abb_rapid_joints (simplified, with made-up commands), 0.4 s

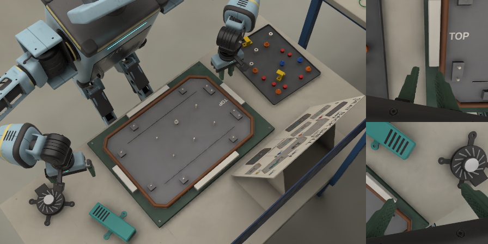R joints 122 84 -87 120 -84 98 -116, 388 -425 135, 1 1 -100, -47 -88 -1, 110. L joints 126 58 -104 126 91 -82 53, 406 247 68, 1 0 -100, -26 -97 0, 28. Torso joints 417. Base. Camera 1037 -492 1438, -38 31 -87, 67 74 -3
T_ROB_R: MoveAbsJ [122.5,84.2,-87.2,119.6,-84.5,97.6,-115.8], v10, fine, tool0;
T_ROB_R: g_MoveTo 110.0;
T_ROB_L: MoveAbsJ [125.5,57.7,-104.0,126.1,90.7,-82.2,52.6], v10, fine, tool0;
T_ROB_L: g_MoveTo 27.6;
Set_torso [417.3];
Set_base [0.0,0.0,0.0];

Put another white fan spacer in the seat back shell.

T_ROB_R: MoveAbsJ [122.3,84.1,-87.4,119.6,-84.6,97.4,-115.9], v10, fine, tool0;
T_ROB_L: MoveAbsJ [125.3,72.5,-104.3,123.5,89.4,-84.3,35.5], v300, fine, tool0;
Set_torso [418.6];
Set_base [0.0,0.1,0.0];
